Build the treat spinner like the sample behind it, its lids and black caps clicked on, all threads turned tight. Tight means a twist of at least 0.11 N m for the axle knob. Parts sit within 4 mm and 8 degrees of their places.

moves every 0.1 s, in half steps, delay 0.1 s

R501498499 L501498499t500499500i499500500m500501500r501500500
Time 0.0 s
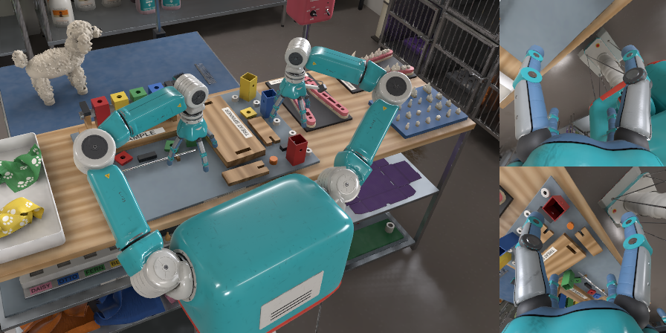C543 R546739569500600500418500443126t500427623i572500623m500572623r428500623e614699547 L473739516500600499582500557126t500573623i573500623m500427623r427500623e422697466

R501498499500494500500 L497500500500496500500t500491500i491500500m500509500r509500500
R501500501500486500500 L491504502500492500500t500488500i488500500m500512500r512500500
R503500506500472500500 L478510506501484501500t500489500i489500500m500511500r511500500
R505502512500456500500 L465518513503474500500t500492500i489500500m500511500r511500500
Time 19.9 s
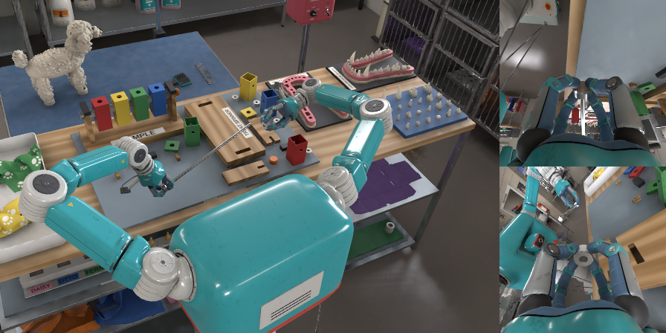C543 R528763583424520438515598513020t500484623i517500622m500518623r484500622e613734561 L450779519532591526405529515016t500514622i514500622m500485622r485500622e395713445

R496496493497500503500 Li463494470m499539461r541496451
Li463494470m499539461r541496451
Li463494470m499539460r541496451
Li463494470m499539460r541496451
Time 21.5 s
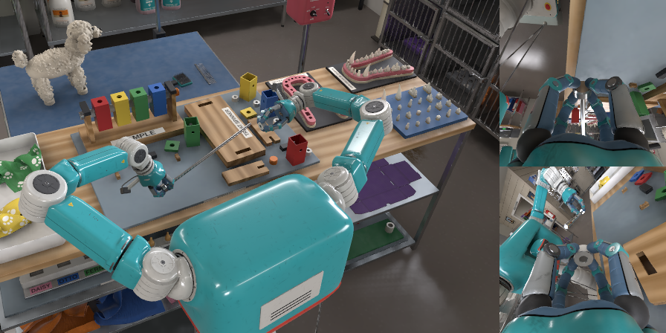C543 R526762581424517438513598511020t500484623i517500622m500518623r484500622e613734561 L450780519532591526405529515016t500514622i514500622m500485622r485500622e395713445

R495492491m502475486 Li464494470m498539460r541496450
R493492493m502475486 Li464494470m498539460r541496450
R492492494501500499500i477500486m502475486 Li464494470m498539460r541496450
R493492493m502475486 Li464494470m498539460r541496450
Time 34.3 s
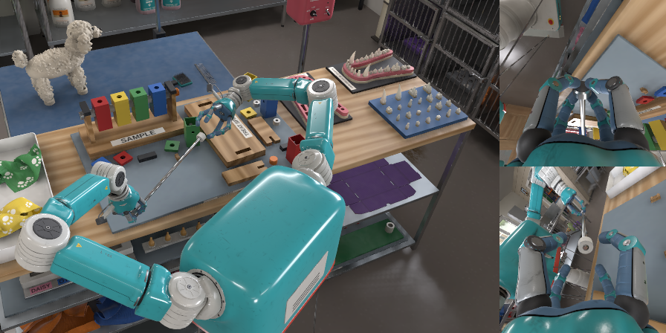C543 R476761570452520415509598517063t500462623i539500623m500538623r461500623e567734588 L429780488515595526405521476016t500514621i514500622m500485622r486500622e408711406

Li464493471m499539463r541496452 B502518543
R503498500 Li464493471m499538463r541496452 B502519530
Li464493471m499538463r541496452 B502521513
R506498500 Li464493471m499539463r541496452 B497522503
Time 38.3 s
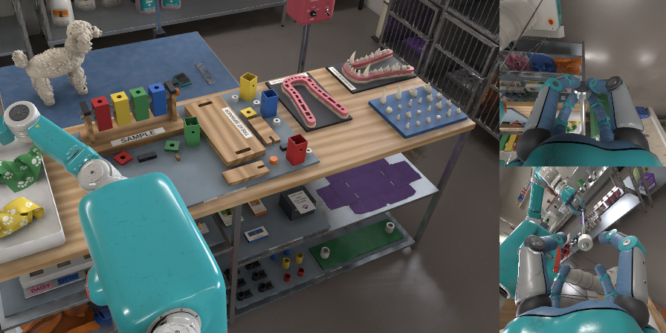C543 R325762453548520414490598517063t500462623i539500623m500538623r461500623e358734542 L370781371486595527471522407016t500514621i514500622m500485622r486500622e430711311

Li464492471m499538464r541496452 B482540512
Li464492471m499539463r541496452 B474538527
Li464492471m499539463r541496452 B467537527
Li464492471m499538464r541496452 B459536527
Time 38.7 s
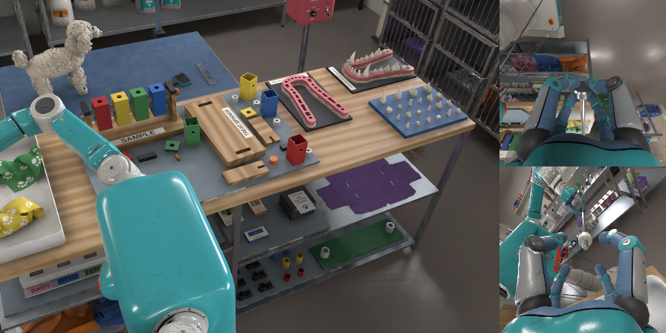C543 R336762460545520413491598517063t500462623i539500623m500538623r461500623e370734548 L379781378486595527468522408016t500514621i514500622m500485622r486500622e437711315

L506494503i464492471m499538464r541496452 B451535527
Li464492471m499538464r541496452 B445534527
Li464492471m499539463r541496452 B439532527
Li464492471m499539463r541496452 B434531528
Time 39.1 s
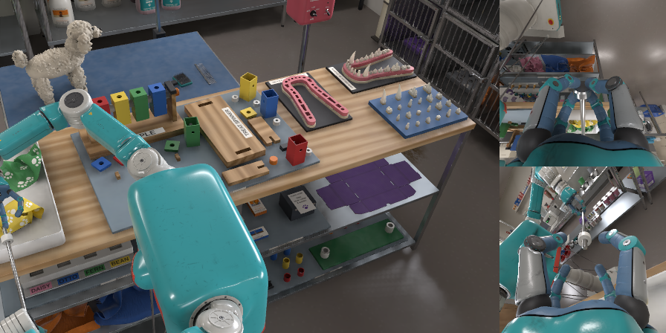C543 R357762470545519413491598517063t500462623i539500623m500538623r461500623e392734557 L400781387486595527468522408016t500514621i514500622m500485622r486500622e459711324

Li464492471m499538464r541496452 B431530528
Li464492471m499538464r541496452 B429528528
Li464492471m499538464r541496452 B430527527
Li464492471m499539463r541496452 B431525528
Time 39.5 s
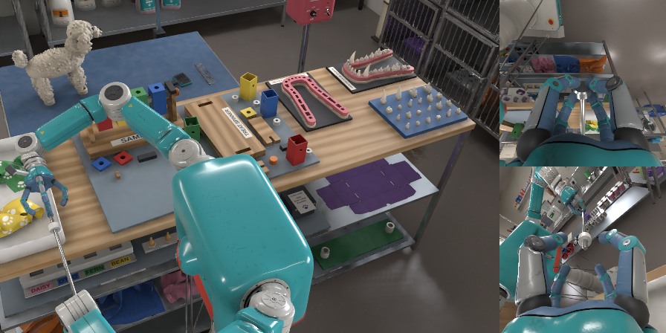C543 R385761482545519413491598517063t500462623i539500623m500538623r461500623e419734569 L428780399486595527468521408016t500514621i514500622m500485622r486500622e486711336

Li464492471m499539463r541496452 B433524528
L501496501i464492471m499538464r541496452 B436523528
Li464492471m499538464r541496452 B440522528
Li464492471m499538464r541496452 B446521528
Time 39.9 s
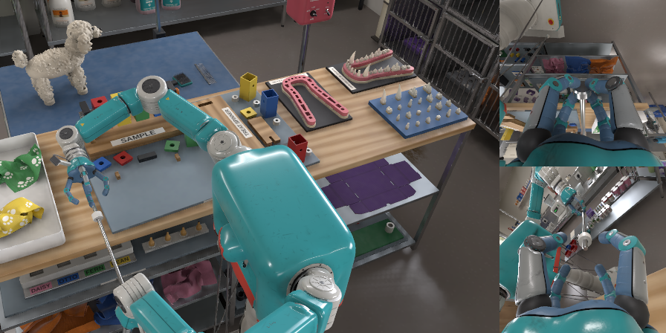C543 R407761491546519413491598517063t500462623i539500623m500538623r461500623e438734577 L451780408486595527468522408016t500514621i514500622m500485622r486500622e506711344

Li464492471m499539463r541496452 B454520528
Li464492471m499539463r541496452 B462519528
Li464492470m499539463r541496452 B470519528
Li464492471m499538464r541496452 B478518528
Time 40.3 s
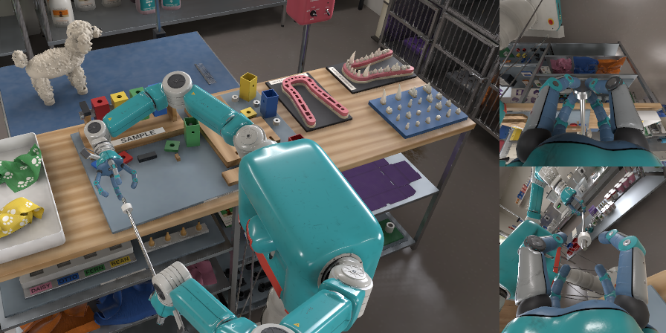C543 R424761499545519413491598517063t500462623i539500623m500538623r461500623e457734585 L467780416486595527468521408016t500514621i514500622m500485622r486500622e524711353

Li464492471m499538464r541496452 B488518528
Li464492471m499539463r541496452
Li464492471m499539463r541496452
Li464492471m499539463r541496452
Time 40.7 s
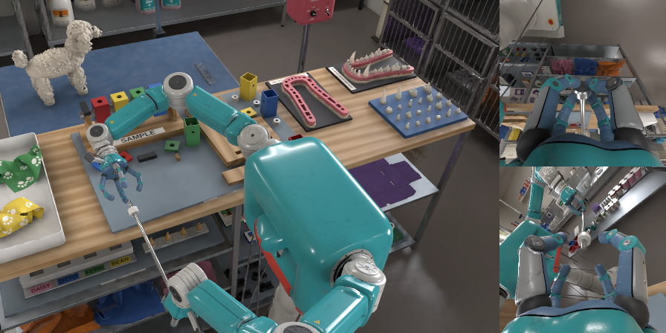C543 R427762493550520416490598517063t500462623i539500623m500538623r461500623e456734583 L474781413485595526473522406016t500514621i514500622m500485622r486500622e535711354

R504496507 L504494507i464492471m499538464r541496452
Li464492471m499538464r541496452
Li464492471m499539463r541496452
Li464492471m499539463r541496452
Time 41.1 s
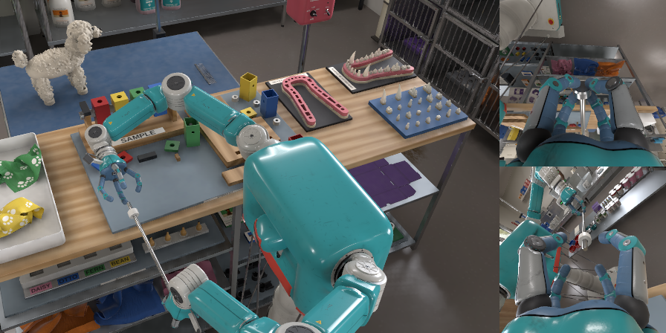C543 R427761494550520416490598517063t500462623i539500623m500538623r461500623e456734583 L474781413485595526473522406016t500514621i514500622m500485622r486500622e535711354

Li464492470m499539463r541496452
Li464492471m499538464r541496452
Li464492471m499538464r541496452
R500498508504500499500 Li464492470m499539463r541496452 B500500500
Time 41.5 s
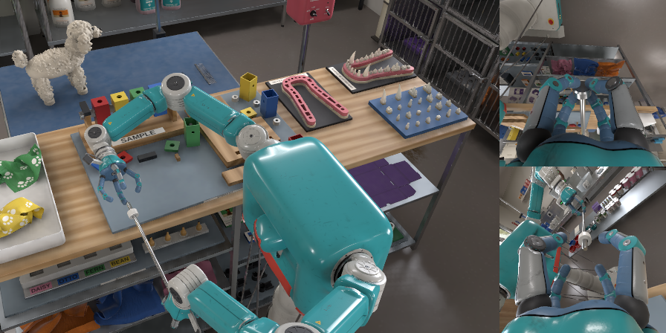C543 R427762494550520416490598517063t500462623i539500623m500538623r461500623e456734583 L474781413485595526473522406016t500514621i514500622m500485622r486500622e535711354

R499500523514502498500 L501496501i464492471m499539463r541496452
R495500548530506494500 L503494503i464492470m499539463r541496452
R489504577550512490500 Li464492471m499538464r541496452
R484506604564520488500 Li464492471m499538464r541496452
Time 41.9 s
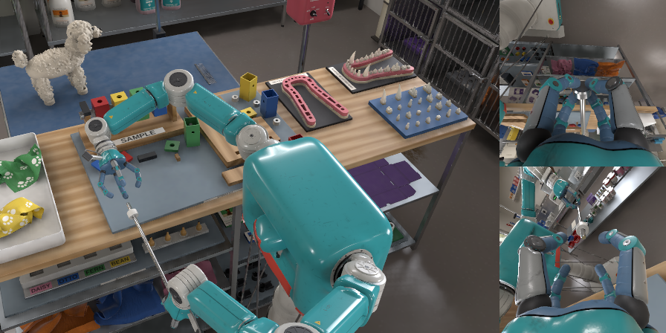C543 R425763504547536420496592539063t500462623i539500623m500538623r461500623e460729586 L474780414485595526473522406016t500514621i514500622m500485622r486500622e535711354

R482508619576528488500 Li464492470m499539463r541496452
R480510629580534490500 Li464492471m499539463r541496452
R481512631580540492500 Li464492470m499538463r541496452
R480512629577546498500 Li464492471m499538464r541496452
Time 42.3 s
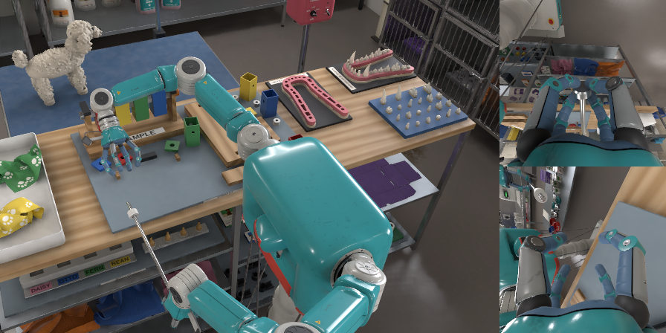C543 R420767532534574442518556581063t500462623i539500623m500538623r461500623e469723592 L474780414485595526473522406016t500514621i514500622m500485622r486500622e535711354

R480512629575552502500 Li464492470m499538463r541496452
R481514628570554509500 Li464492470m499539463r541496452
R481516625564554514500 Li464492470m499539463r541496452
R483518610556550517500 Li464492470m499538463r541496452
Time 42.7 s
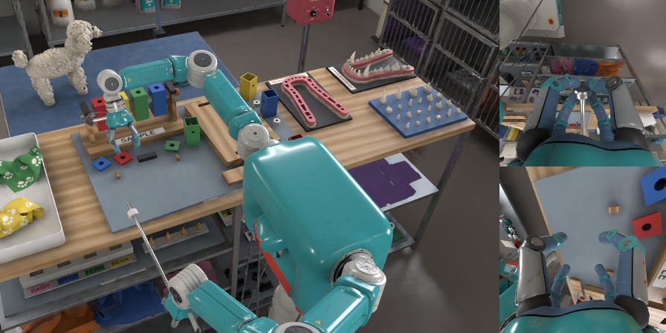C543 R415771561512597478551513585063t500462623i539500623m500538623r461500623e477720598 L474780414485595526473522406016t500514621i514500622m500485622r486500622e535711354

R487522587543542518500 Li464492471m499538464r541496452
R490520558528528513500 Li464492470m499538463r541496452
R496516531515514508500 Li464492470m499539463r541496452
R499510511 Li464492470m499539463r541496452
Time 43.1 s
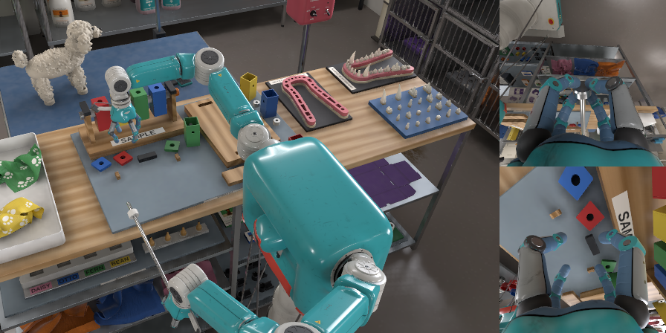C543 R412776575500600500568500573063t500462623i539500623m500538623r461500623e480720600 L474780414485595526473522406016t500514621i514500622m500485622r486500622e535711354

Li464492470m499538463r541496452
R503498500500500500500 Li464492470m499538464r541496452
Li464492470m499538463r541496452
Li464492470m499539463r541496452
R501504499499498496500 Li464492470m499539463r541496452
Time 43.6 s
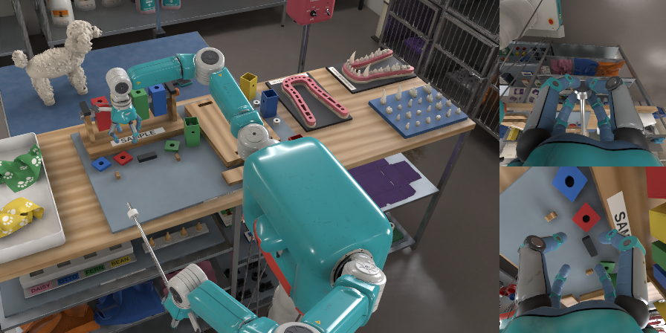C543 R412776575500600500569500573063t500462623i539500623m500538623r461500623e481720600 L474780414485595526473522406016t500514621i514500622m500485622r486500622e535711354

R501514499495494491500 Li464492470m499538463r541496452
R501528499489488485500 Li464492470m499538464r541496452
R502544496485480478500 Li464492470m499538463r541496452
R500554494481476474500e459514475 Li464492470m499539463r541496452
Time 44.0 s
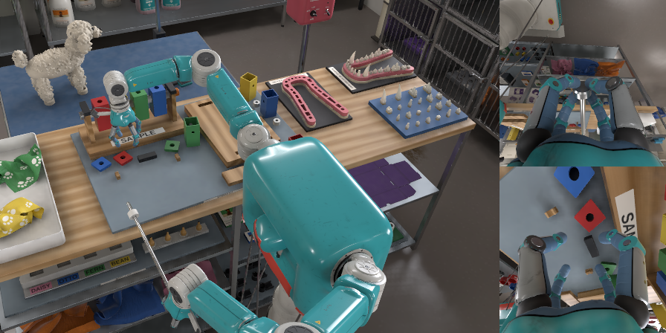C543 R412783574511599494562498579063t500462623i539500623m500538623r461500623e476722598 L474780414485595526473522406016t500514621i514500622m500485622r486500622e535711354

R500556494479476473500 Li464492470m499539463r541496452
R500550494481480479500 Li464492470m499538463r541496452
R504546499487486485500 Li464492470m499538464r541496452
R503534500492492491500 Li464492470m499538463r541496452
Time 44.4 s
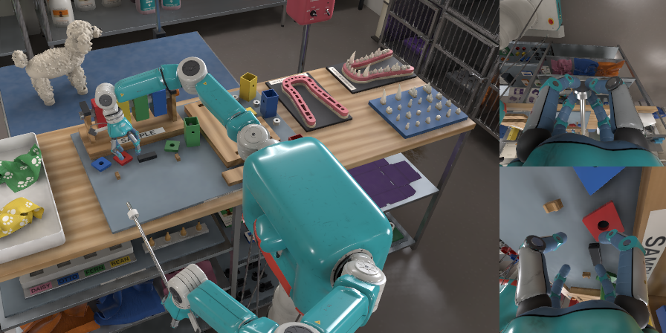C543 R413795573529594484549500587063t500462623i539500623m500538623r461500623e467726592 L474780414485595526473522406016t500514621i514500622m500485622r486500622e535711354

R503522500496496496500 Li464492470m499539463r541496452
R503512500 Li464492470m499539463r541496452
R501506501 Li464492470m499538463r541496452
R501504501 Li464492470m499538464r541496452
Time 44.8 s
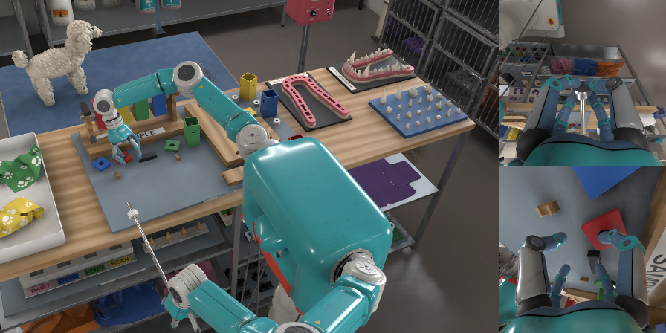C543 R413799573532593483547500588063t500462623i539500623m500538623r461500623e466728591 L474780414485595526473522406016t500514621i514500622m500485622r486500622e535711354

Li464492470m499538463r541496452
R502498496 Li464492470m499539463r541496452
R505496487 Li464492470m499539463r541496452
R508496482 Li464492470m499538463r541496452
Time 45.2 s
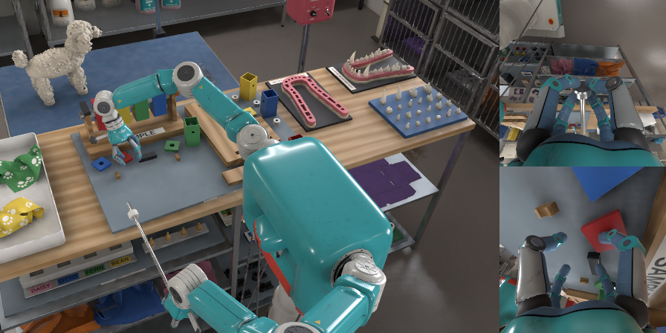C543 R413799572532593483547500588063t500462623i539500623m500538623r461500623e466728591 L474780414485595526473522406016t500514621i514500622m500485622r486500622e535711354

R508496482 Li464492470m499538464r541496452
R506498486 Li464492470m499538463r541496452
Li464492470m499539463r541496452
R503494500 Li464492470m499539463r541496452
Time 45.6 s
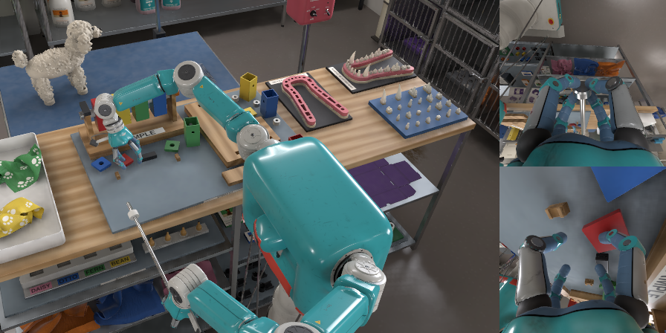C543 R414799569531593483547500588063t500462623i539500623m500538623r461500623e466728592 L474780414485595526473522406016t500514621i514500622m500485622r486500622e535711354

R501486501 Li464492470m499538463r541496452
R499480501503502503500 Li464492470m499538464r541496452
R496478504507506507500 Li464492470m499538463r541496452
R487484509513514518500 Li464492470m499539463r541496452
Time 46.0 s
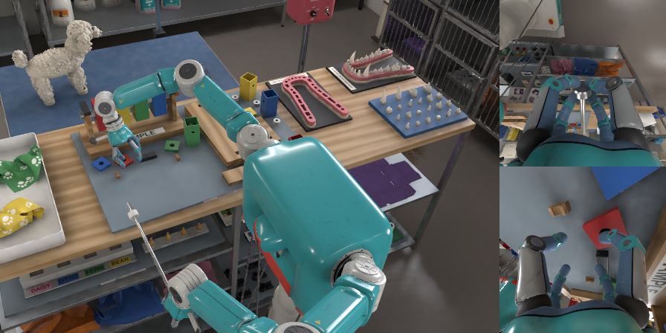C543 R414796569529595485549499587063t500462623i539500623m500538623r461500623e467726592 L474780414485595526473522406016t500514621i514500622m500485622r486500622e535711354

R475496517524524532500 Li464492470m499538463r541496452
R472504520525526537500 Li464492470m499538463r541496452
R477504516520522531500 Li464492470m499538464r541496452
R485502511510514520500 Li464492470m499538463r541496452
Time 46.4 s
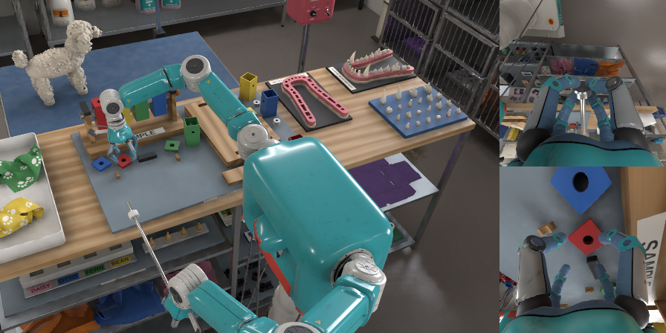C543 R407797573504600498564499577063t500462623i539500623m500538623r461500623e472724596 L474780414485595526473522406016t500514621i514500622m500485622r486500622e535711354

R496500504504506510500 Li464492470m499539463r541496452
R501498501 Li464492470m499538463r541496452
Li464492470m499538464r541496452
Li464492470m499538464r541496452
R501502501 Li464492470m499539463r541496452
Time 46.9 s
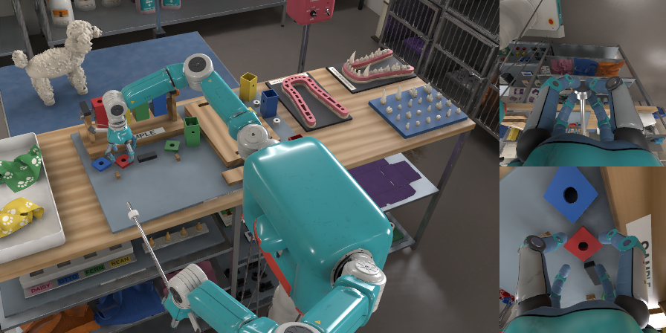C543 R406797573500600499566501575063t500462623i539500623m500538623r461500623e473724596 L474780414485595526473522406016t500514621i514500622m500485622r486500622e535711354

R501510501501498499500 Li464492470m499539463r541496452
R501518501 Li463492470m499538463r541496452
R501526501 Li463492470m499538464r541496452
R501526501 Li464492470m499538464r541496452
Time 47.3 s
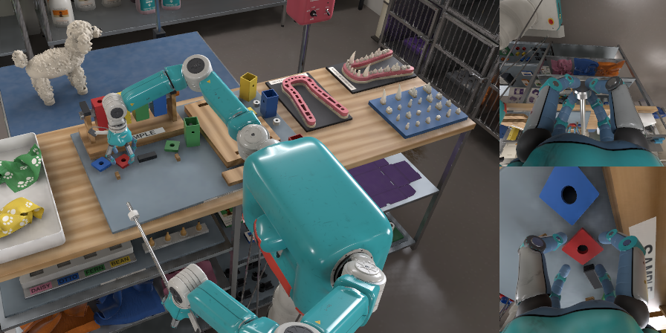C543 R406801573501600500565500576063t500462623i539500623m500538623r461500623e472725596 L474780414485595526473522406016t500514621i514500622m500485622r486500622e535711354

R501518501 Li464492470m499538463r541496452
R501508501 Li464492470m499539463r541496452
Li463492470m499538463r541496452
Li463492470m499538464r541496452
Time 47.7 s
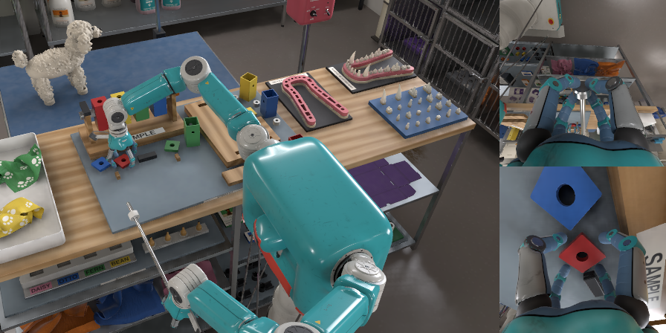C543 R406804574500600500565500576063t500462623i539500623m500538623r461500623e471725596 L474780414485595526473522406016t500514621i514500622m500485622r486500622e535711354

Li463492470m499538464r541496452
Li463492470m499538463r541496452
Rt500505500i495500500m500495500r505500500 Li463492470m499539463r541496452
Li463492470m499538463r541496452
Rt500505500i495500500m500495500r505500500 Li463492470m499538464r541496452
Rt500506500i495500500m500495500r505500500 Li463492470m499538464r541496452
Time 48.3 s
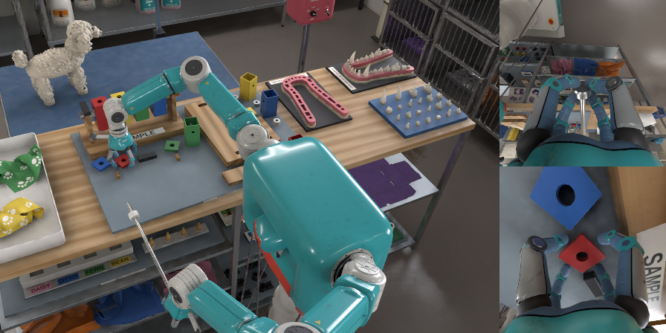C543 R406804574500600500565500576057t500465623i536500623m500535623r464500623e471725596 L474780414485595526473522406016t500514621i514500622m500485622r486500622e535711354

Rt500506500i495500500m500494500r505500500 Li463492470m499538463r541496452
Rt500506500i495500500m500494500r505500500 Li463492470m499539463r541496452
Rt500501500i495500500m500499500r505500500 Li463492470m499538463r541496452
Ri495500500r499500500 Li463492470m499538464r541496452
